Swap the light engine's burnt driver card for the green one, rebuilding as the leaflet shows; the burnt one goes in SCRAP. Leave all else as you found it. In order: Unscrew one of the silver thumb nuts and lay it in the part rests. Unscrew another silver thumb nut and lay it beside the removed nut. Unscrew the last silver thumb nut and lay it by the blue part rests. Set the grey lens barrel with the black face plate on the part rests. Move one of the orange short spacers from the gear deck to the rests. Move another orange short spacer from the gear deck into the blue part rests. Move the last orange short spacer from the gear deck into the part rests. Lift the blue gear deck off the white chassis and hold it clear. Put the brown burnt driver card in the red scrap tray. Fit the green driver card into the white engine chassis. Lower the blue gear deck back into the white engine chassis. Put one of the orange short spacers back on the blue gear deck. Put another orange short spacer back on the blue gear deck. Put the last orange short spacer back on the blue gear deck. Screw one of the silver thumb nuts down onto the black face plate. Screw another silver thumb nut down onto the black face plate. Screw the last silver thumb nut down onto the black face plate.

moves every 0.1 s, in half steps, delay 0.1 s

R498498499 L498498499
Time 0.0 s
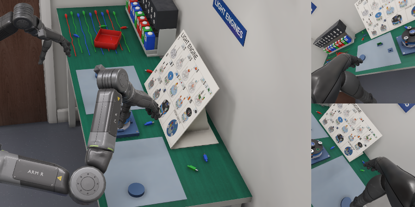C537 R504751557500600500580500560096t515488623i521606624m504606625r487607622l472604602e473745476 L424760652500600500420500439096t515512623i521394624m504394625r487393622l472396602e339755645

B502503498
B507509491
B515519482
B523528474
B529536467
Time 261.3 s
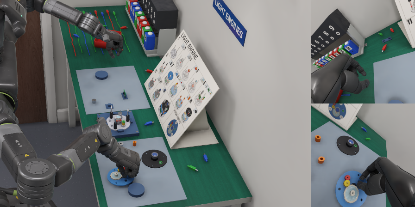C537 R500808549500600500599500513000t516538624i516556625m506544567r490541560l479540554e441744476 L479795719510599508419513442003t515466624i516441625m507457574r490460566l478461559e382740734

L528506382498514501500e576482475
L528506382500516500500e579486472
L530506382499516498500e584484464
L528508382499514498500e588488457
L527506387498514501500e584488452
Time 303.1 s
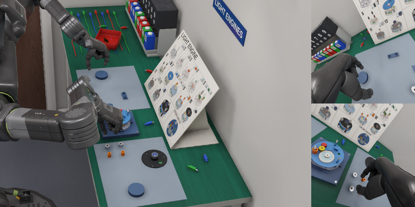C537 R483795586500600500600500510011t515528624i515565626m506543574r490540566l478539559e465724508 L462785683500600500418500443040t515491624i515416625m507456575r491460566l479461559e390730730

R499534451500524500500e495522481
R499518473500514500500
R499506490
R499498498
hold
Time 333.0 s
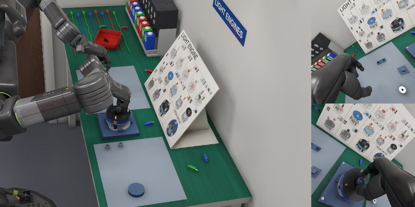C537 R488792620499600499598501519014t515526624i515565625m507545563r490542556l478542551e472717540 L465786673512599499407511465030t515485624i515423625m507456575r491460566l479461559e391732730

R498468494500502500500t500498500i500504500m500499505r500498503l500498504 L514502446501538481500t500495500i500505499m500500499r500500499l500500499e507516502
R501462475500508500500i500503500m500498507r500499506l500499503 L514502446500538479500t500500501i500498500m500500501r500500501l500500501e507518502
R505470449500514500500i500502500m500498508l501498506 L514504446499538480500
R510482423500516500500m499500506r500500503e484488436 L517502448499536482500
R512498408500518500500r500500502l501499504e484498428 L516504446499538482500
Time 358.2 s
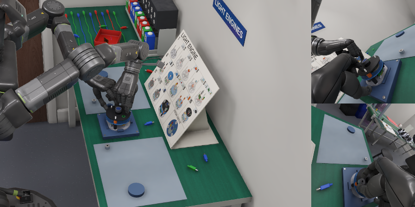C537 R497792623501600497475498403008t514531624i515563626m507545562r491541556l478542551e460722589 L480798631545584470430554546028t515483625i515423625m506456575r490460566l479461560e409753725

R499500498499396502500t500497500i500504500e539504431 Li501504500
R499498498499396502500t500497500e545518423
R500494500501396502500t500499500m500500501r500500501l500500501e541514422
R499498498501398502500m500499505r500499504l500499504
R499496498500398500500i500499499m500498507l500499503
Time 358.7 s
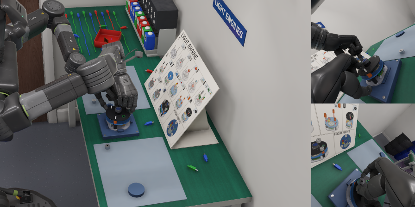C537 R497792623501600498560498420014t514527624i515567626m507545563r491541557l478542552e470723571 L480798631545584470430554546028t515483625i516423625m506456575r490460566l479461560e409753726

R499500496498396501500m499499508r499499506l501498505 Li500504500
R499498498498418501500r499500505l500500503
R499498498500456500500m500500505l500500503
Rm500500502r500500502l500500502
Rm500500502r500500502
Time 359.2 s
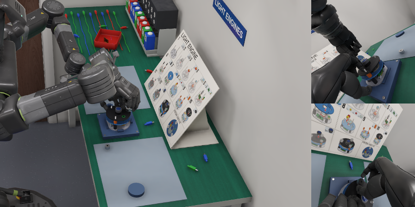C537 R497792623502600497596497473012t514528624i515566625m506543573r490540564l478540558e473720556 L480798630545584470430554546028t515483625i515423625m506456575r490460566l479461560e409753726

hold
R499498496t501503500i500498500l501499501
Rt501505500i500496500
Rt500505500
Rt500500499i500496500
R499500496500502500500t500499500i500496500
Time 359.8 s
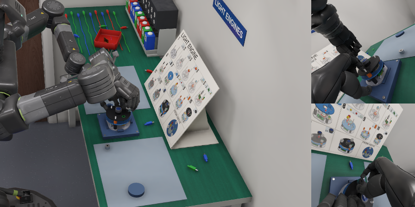C537 R497792623502600498596498472008t515531625i515563625m506543574r490540566l479539559e473720555 L480798630545584470430554546028t515483625i515423625m506456575r490460566l479461560e409753726

Ri500496500
R499500498500508500500i500499500
R498498499500540500500t501505499i501496499r500500499e494500537
R498498499502576499500t501509498i501493498m500500497r500500497l500500498
R498498501501598498500t501506498i501495498 Li500504500
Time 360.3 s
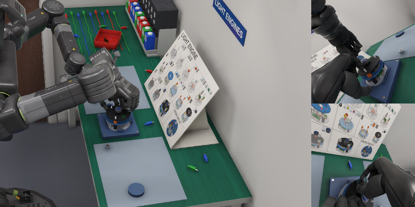C537 R497792622501600497593498462007t515530625i516560625m506543574r490540566l479539559e472720558 L480798630545584470430554546028t515483625i515423625m506456575r490460566l479461560e409753726

R500498500501604498500t501507498i501493498m500500497r500500497l501500497
R498498499501604498500t502507498i501492497m500500497r500500497e503562557
R499498498501604498500t502508498i501491497m500500497r500500497l501501498
R499500496501604498500t502509498i501490497m500500497r500500497l500500498e488528553
R499498498501600498500t503511498i502489497m500500497r500500497l500500498e476498556
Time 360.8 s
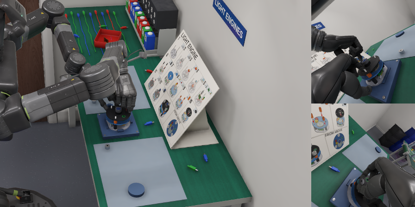C537 R497792623501600498531498405005t514531624i516559625m506544569r490540561l479539556e472730573 L480798630545584470430554546028t515483625i515423626m506456575r490460566l479461560e409753725

R499496498501582496500t503511497m500500497l500500498e474484547
R498498499499560498500m500500497r500501498l500501498e467474545
R499500496500550500500m500500497r500501498l500501498e456462552 Li501505499
R501498498502548499500e455468556
R502496499502534499500e471488537
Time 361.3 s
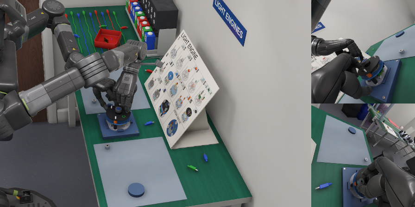C537 R496792622501600496466497406005t514532624i516559625m506544565r490540558l479540552e464726586 L480798630545584470430554546028t515483625i515423626m506456575r490460566l479461560e409753725

R501496498502516499500m500501499r500501499l500501499
R501500496
hold
Rt504510498r499502499
hold
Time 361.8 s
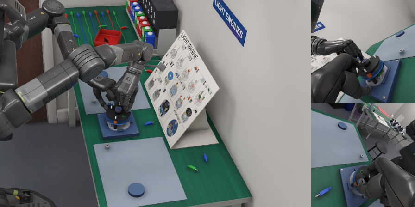C537 R497792623501600497451498413005t514533624i516560626m507545563r490542556l478541551e460724591 L480798630545584470430554546028t515483625i515423625m506456575r490460566l479461560e409753725

Rt502505499i500494498r500501500
Rt500500499i500499500r501499500
R499498496500478500500t500499500i500501500
R496500495499440502500t500498500i500501500r500499500e509484479
R496500495499410502500t500498500i500502500e519478455
R497500497499398504500t500497500i500503500e531488440
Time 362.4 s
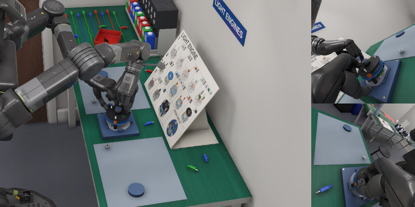C537 R497792623501600497466498406008t514531624i516562626m507545563r491541556l478541551e460722589 L480798630545584470430554546028t515483625i515424625m506456575r490460566l479461560e409753725

R499496498499396502500t500497500e537500432 Li500504501
R498496499499396502500e547520423
R499498498501398502500t501500500i500502500m500501503r500500503l500499501e541518424
R502498499501398502500i499502499m500500506r500499503l500498505
R501498498500398500500i499501499m500499505r500499507l500499504 Li501504499
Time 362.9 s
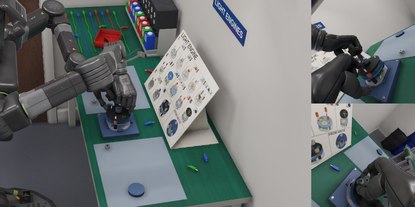C537 R496792622501600497553497415013t514527624i516565626m507545564r490541557l478541551e470722571 L480798630545584470430554546029t515483625i515423626m506456575r490460566l479461560e409753726

R499498498498396501500
R497498497499418502500m500498504r500500503l501500502
R498496499499456502500m500499504r500500502
Rm500499504r500500502l500500502
Rl500500502
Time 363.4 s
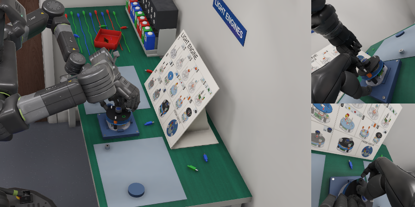C537 R497792622501600497596498471012t514528624i515566625m507543571r491540563l479540556e472719556 L480798630545584470430554546028t515483625i515423625m506456575r490460566l479461560e409753726

R499500498m500501502r499500502
Rl500500502
Rr500500501
Rt500504500i500496500l500499501
Li500505500
Rt500504500i500496500
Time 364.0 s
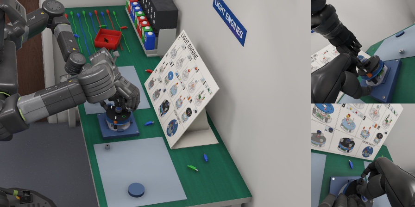C537 R497792623501600497596498471009t515530624i515564625m507543574r490540566l478539559e472719556 L480798630545584470430554546029t515483625i515423625m506456575r490460566l479461560e409753726

Rt500504500i500496500
Rt500499500i500496500
R499500498i500497500
R499500498501522498500t501505499i501497499r500500499 Li501505499
R499500498501560498500t501510497i501493497m500500497r500500497l501501498e493506550
R499498498501590498500t502513496i502490496l501501497
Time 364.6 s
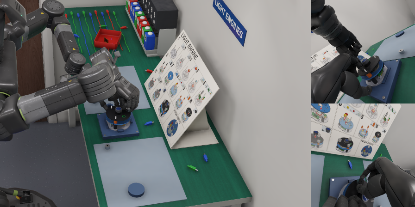C537 R497792623501600497593498462006t515531624i516560625m507543574r490540566l478539559e472720557 L480798630545584470430554546028t515483625i515423625m506456575r490460566l479461560e409753726

R499498498501600498500t502511497m500500497r500500497
R499496498501602498500m500500497r500500497l501500498e499546563
R499498498501604498500m500500497r500500497l500500498e505568555 Li500506500
R499498498501604498500m500500497r500500497l500500498e496550553
R499500496501602498500e484518556
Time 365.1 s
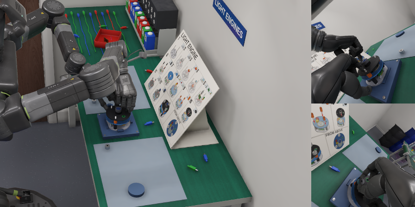C537 R497792623501600498532497405004t513532624i516560625m507544569r490540561l479540555e472728572 L480798630545584470430554546028t515483625i515423625m506456575r490460566l479461560e409753725

R499496498501592496500t504511497m500500497r500500497l500501498e477494550
R499498498499570498500e474486540
R499498496500552500500m500500497r500501498l500501498e465468545
R499498496502546499500e458460551
R501496498501542498500t504511497m500501498r499501499l500501498e458470549
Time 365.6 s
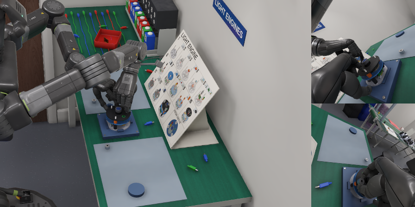C537 R496792623501600497468497405005t514532624i516560625m507544565r491540558l478541552e466728584 L480798630545584470430554546028t515483625i515423625m506456575r490460566l479461560e409753726

R501498498501528498500
Re491498513
Ri501490497m500500499r500501499
hold
Li501505500
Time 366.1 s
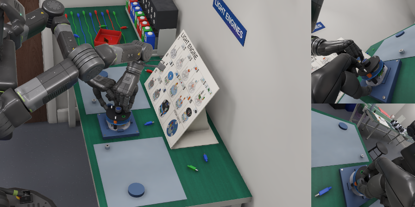C537 R497792623502600497453498412005t514533624i516560625m507545563r490542556l478542551e460723590 L480798630545584470430554546028t515483625i515424625m506456575r490460566l479461560e409752725

Rt502505499i501495499
R499496496t500499500i501500500 Li501505499
R499496496501478502500i500501500m500500501r500499500e501494496
R499498496499440502500t500498500i500501500e508486477
R499500496499410502500t500498500i499502500e521484457
R497498497499398502500i500502500e531488440 Li501505500
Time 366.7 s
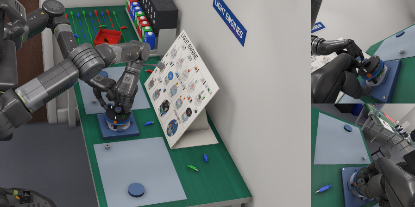C537 R497792622501600497468498405008t514531624i516562625m507545563r490541556l478542551e461722589 L480798630545584470430554546028t515483625i515423625m506456575r490460566l479461560e409753725

R498496499499398502500e539504431 Li501505500
R498500499499398502500e546520425
R502498499501396502500
R501498498501398502500t501499500m500499504r500499502l500499501
R499496498499398502500i499501500m499500506r500500505l500498505
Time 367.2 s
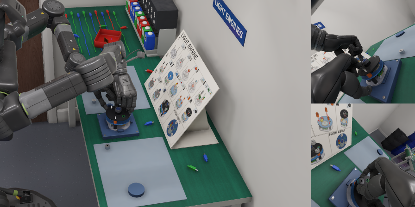C537 R497793623501600497553497415010t514529624i516564625m507545564r490541556l478542551e470722571 L480798630545584470430554546028t515483625i515423625m506456575r490460566l479461560e409753725

R499498498499398502500m499499504r500499505l500499504
R499498498498418501500i499501500m500498504l500500504
R499498496500456500500m500499504r500501504l501499504
R498498499m500499503r500501504
Rm500500502l501499503
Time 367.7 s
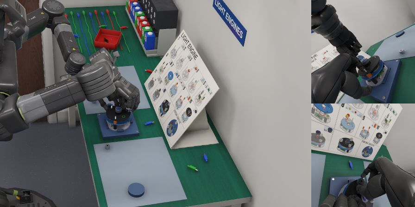C537 R497792622502600497596498472011t515528624i515566625m507542571r490540562l478540557e472718556 L480798630545584470430554546028t515483625i515423625m506456575r490460566l479461560e409753726

Rm500501502r500500502
Rt500502500i500497500
Rt500504500i500495500m500501502
Rt500504500 Li500504500
Rt500504500i501495500
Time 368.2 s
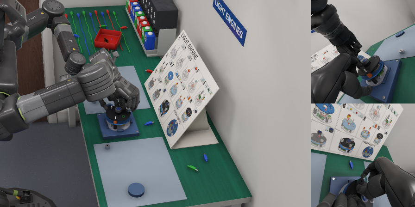C537 R497792623501600497596498472008t515530624i515563626m507543574r490541566l479539559e472718556 L480798630545584470430554546028t515483625i515423625m506456575r490460566l479461560e409753726

Rt500499500i501495500
R499498498500502500500t501503499i501496499 Li500505500
R499500498500508500500t501508498i501492497m500500497r500500498l500501498
R498500499500540500500t501512497i501490496r500500497l501500497
R498498499501576498500m500500497l501500497e492512562
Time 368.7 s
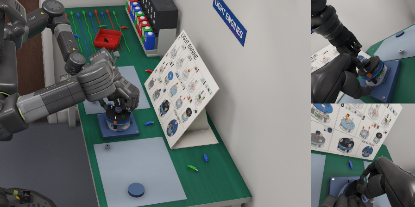C537 R497792622501600497595498468005t515531624i516560625m507543573r490541565l479539558e472718556 L480798630545584470430554546028t515483625i515423626m506456575r490460566l479461560e409753726

R500498500501598498500t501512497i502490497m500500497r500500497l501500497
R499498498501604498500m500500497r500500497
R498498499501604498500t503511497i502489497m500500497l500500498e506566559
R499498498501604498500m500500497r500500497l500500498
R499500496501604498500e494542552
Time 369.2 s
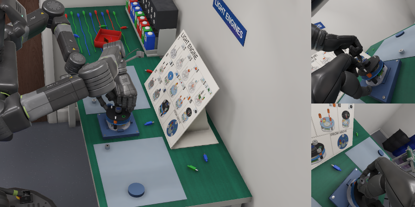C537 R497792623501600498539497408004t514533624i516560626m507544568r490540561l479539555e471726572 L480798630545584470430554546028t515483625i515423626m506456575r490460566l479461560e409753726

R499498496501600496500m500500497r500501497l500501498e480506555 Li501504499
R499498498499582496500e474490547
R499500498501562498500t504511497i501489496m500500497e465468547
R499500496502550499500m500501498r499501499l500501499e458460549
R499498498502548499500e455468554
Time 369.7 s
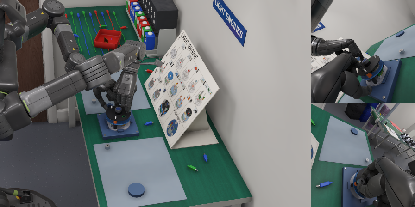C537 R497792623501600497470497405004t514532624i516560625m507544564r491541557l479540552e467728583 L480798630545584470430554546029t515483625i515423625m506456575r490460566l479461560e409753725

R502496499502534499500e471490539
R501496498502516499500m500501499r500501499l500501499 Li500505500
R501498496
hold
hold
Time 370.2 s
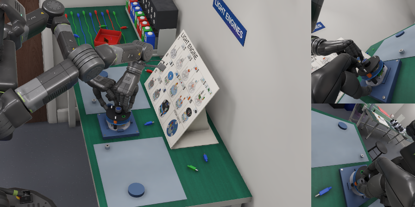C537 R497792623501600497452498413005t515533624i515561626m507545563r490542556l478542551e460724591 L480798630545584470430554546028t515483625i515423625m506456575r490460566l479461560e409753725

Rt502506498i501492498
R499498496500494500500t500501500i500498500
R499498496499460502500t500499500i500501500e503490487
R497498497499424502500t500499500i500501500e512480468
R497500497499402502500t501498500i500502500e524482452
R497498497499398502500t500498500i500502500e534494437
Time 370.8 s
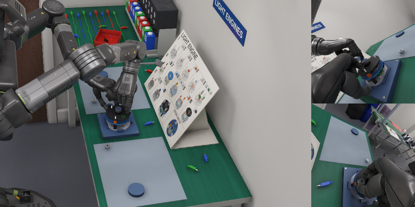C537 R497792623501600497483497401008t515531624i515562626m507545563r490543556l478542551e461722588 L480798630545584470430554546028t515483625i515423625m506456575r490460566l479461560e409753725

R497498497499398502500t500497500i500503500e544512428
R499498498501400502500e547522423
R502496499501398502500t500499500m500500502r500499502l500499501
R502498499499398502500m500500504r500499504l500498504
R499496498498400501500m500498507l501497504
